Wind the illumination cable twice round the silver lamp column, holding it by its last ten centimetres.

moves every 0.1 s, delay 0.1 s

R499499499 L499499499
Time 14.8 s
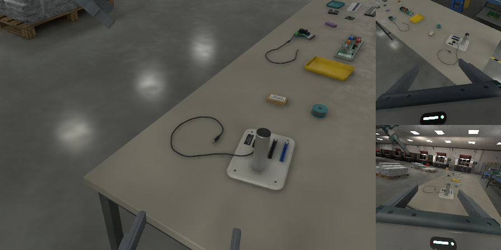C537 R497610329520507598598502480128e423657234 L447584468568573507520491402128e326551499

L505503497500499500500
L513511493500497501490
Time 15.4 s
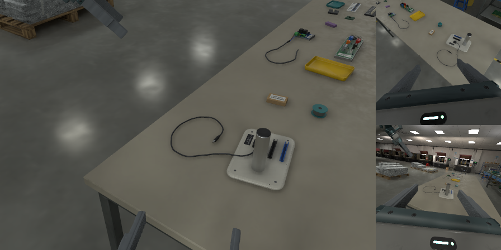C537 R497610329520507598598502480128e423657233 L456591464565575510525492404106e339554504

L537531482500491502484
L538532481501491502500e603579499
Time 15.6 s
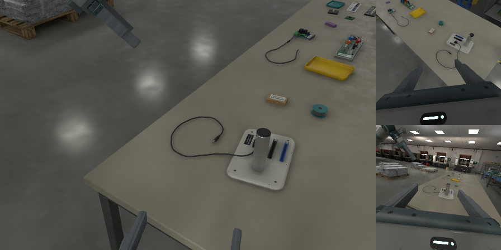C537 R497610329520507598598502480128e423657234 L463597462563576513530492405091e355563508

L541535480501491503483
L545538478501490503500
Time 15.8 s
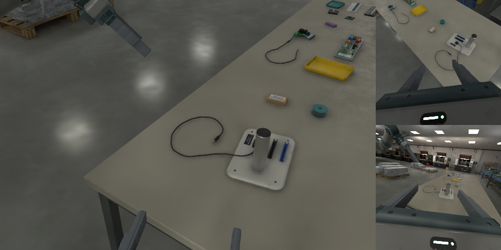C537 R497610329520507598598502480128e423657233 L469602459562577516535492407074e371576509

L547539477501490503486e586553472
L547541477501489504500e574536472
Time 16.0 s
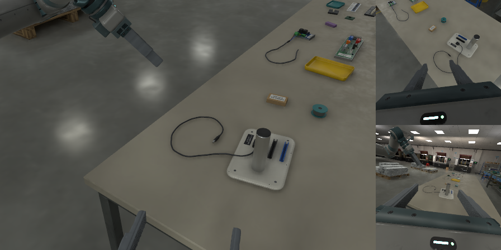C537 R497610329520507598598502480128e423657233 L476608456559578520540493409059e387587506

L547541479501489504491e564525472
L546541480501490503500e556517471
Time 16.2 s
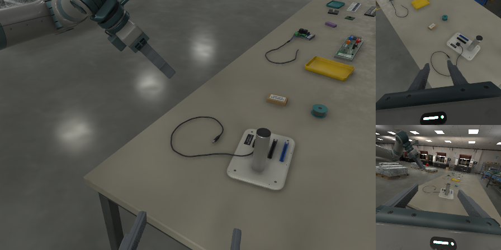C537 R497610329520507598598502480128e423657233 L486617451555580524547494412048e405596499

L545543481501490503500e550517471
L545544482501490503500e546519470
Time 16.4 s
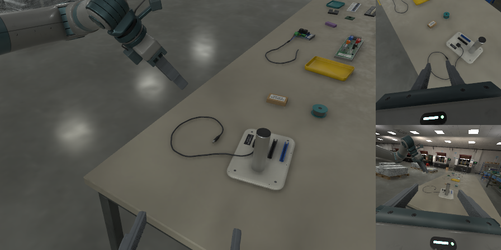C537 R497610329520507598598502480128e423657233 L492622449553581527551495414048e409597497

L544546484501490503500e543523467
L542547487501490503500
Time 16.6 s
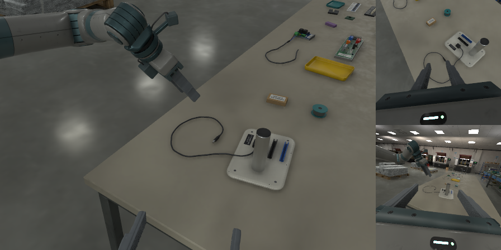C537 R497610329520507598598502480128e423657233 L499630446549582530556497417048e417600492

L538548490501491503497
L531544495501492502500
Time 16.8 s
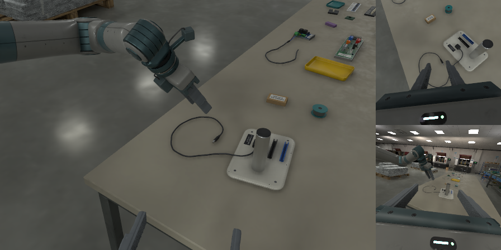C537 R497610329520507598598502480128e423657233 L506637444546583533561498421047e424604487

L522537500501494502500
L513525502500496501500
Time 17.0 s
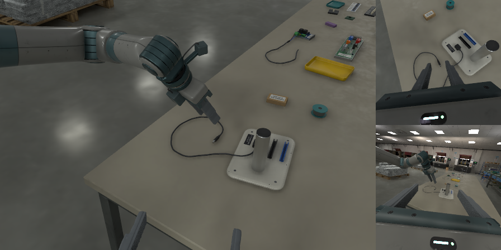C537 R497610329520507598598502480128e423657233 L512645443543583536565500424045e428608482

L506513503500498500500
hold
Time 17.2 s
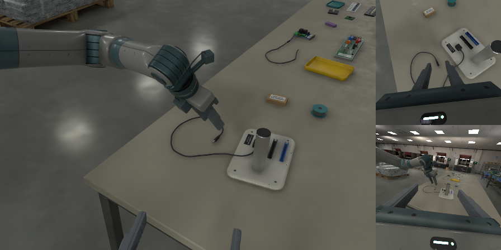C537 R497610329520507598598502480128e423657233 L514649443541584537566500425045e430610480

hold
L499499500
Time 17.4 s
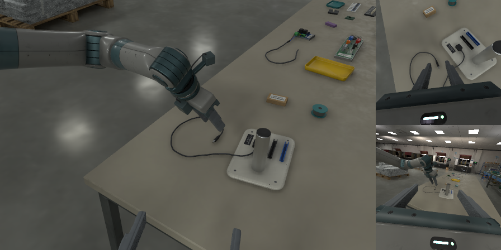C537 R497610329520507598598502480128e423657233 L514650443541583537567500425045e430611480

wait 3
L498498500
hold
hold
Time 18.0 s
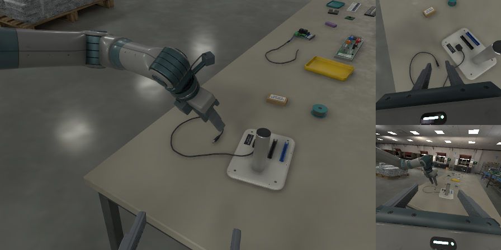C537 R497610329520507598598502480128e423657233 L514650443541583537566500425045e430611480

hold
L502510504500500500494
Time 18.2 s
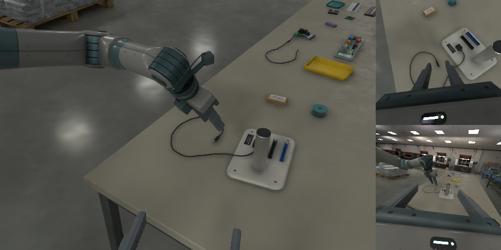C537 R497610329520507598598502480128e423657233 L514650443541583537566500425045e430611480

L505522509500500500485
L507536513
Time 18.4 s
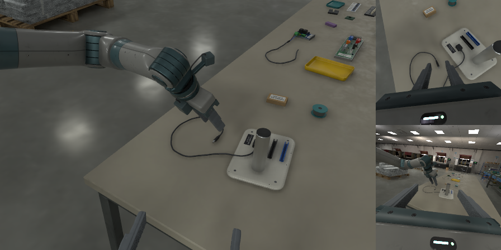C537 R497610329520507598598502480128e423657233 L515652444541583537566500425045e429612480

L508540514
L507537512
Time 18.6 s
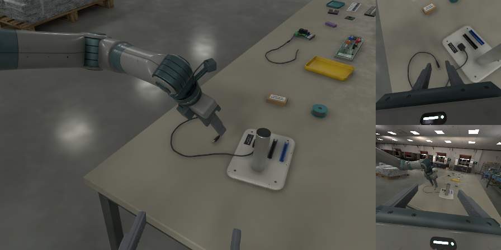C537 R497610329520507598598502480128e423657233 L516657446541584537567500425045e428613480

L506528508
L503517505
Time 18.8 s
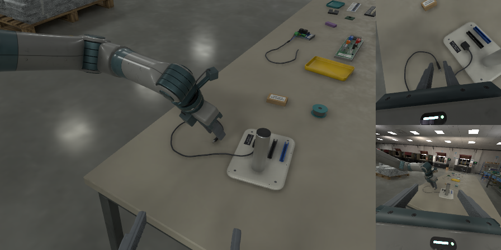C537 R497610329520507598598502480128e423657233 L517665449541584537567500425030e426616480

hold
hold
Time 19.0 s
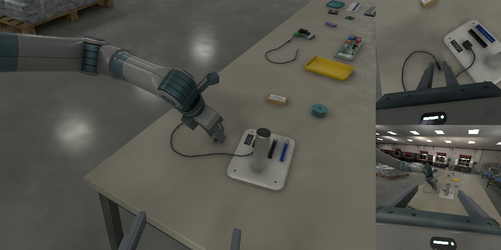C537 R497610329520507598598502480128e423657233 L518667449541583537567500425030e426616480

L499500500500500500470
L499499499
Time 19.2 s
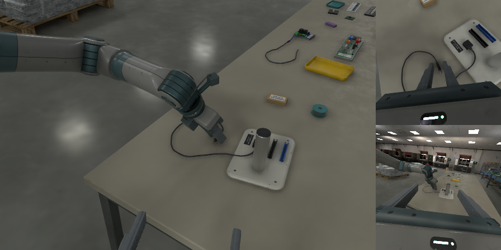C537 R497610329520507598598502480128e423657233 L518667449541583537566500425016e426616480

hold
hold
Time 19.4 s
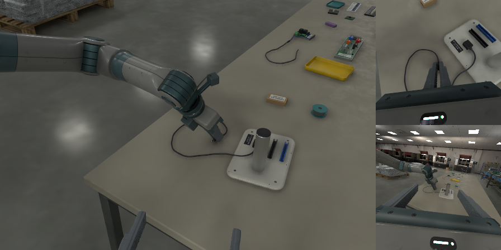C537 R497610329520507598598502480128e423657233 L518667449541583537567500425008e426616480

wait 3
L500486499
L500472497
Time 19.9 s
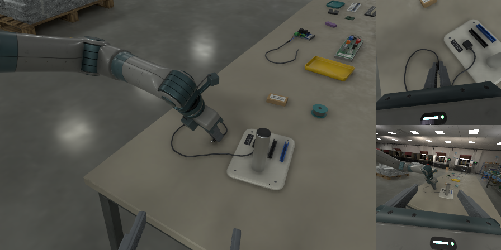C537 R497610329520507598598502480128e423657233 L518667449541583537567500425008e426616480

L501454490
L502443481
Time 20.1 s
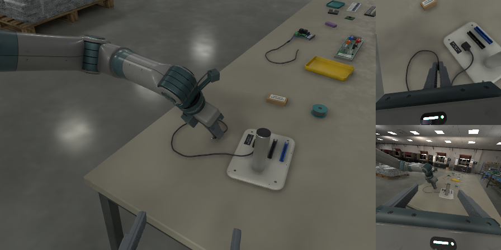C537 R497610329520507598598502480128e423657233 L518660448541583537566500425008e428614480

L503439469
L505439461e537474478
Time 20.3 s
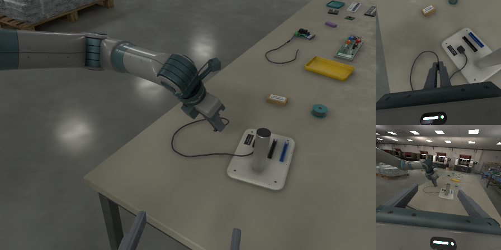C537 R497610329520507598598502480128e423657233 L518653446541583536566500425008e429612480

L511443456e542462475
L519446456e544448474
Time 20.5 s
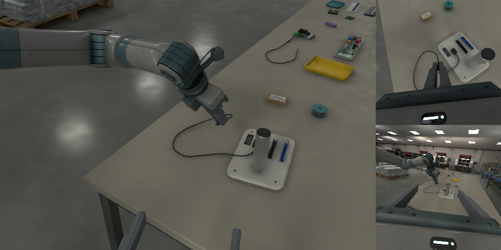C537 R497610329520507598598502480128e423657233 L519643439541583537566500425008e435609476

L533453460e544438471
L546461465e541444466
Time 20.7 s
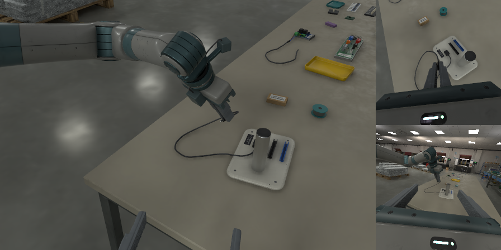C537 R497610329520507598598502480128e423657233 L524633430541583537567501425008e445596470

L557473470e538460459
L564485472
